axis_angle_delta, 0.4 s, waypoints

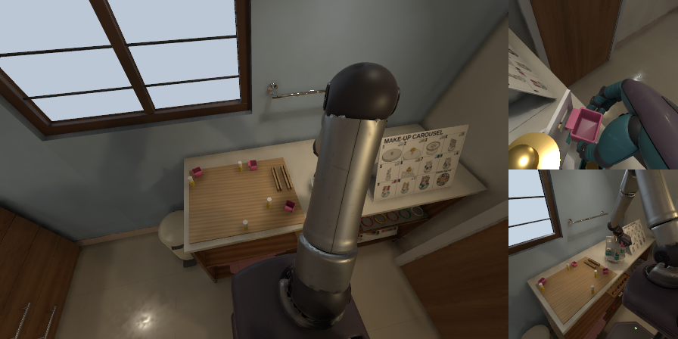R 396 -319 196, 33 -38 -86, -87 -48 -12, 40, tips 15 20 124, 24 74 125, 7 75 125, -10 42 56, -22 42 51. Base. Head -11 52. Camera 16 138 852, 60 -12 -79, -20 -98 0

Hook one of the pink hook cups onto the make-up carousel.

position: 0.6 -0.9 -0.1; rotation: 0.13 0.49 -0.87 1.7; gripper: 2.5; thumb: 0.1 1.2 -0.2; index: -0.1 -0.6 -0.1; middle: 0.0 -0.6 -0.1; ring: 0.0 0.0 0.0; little: 0.1 -0.1 0.0
base: 0.0 0.0 0.0
head: 0.2 0.0
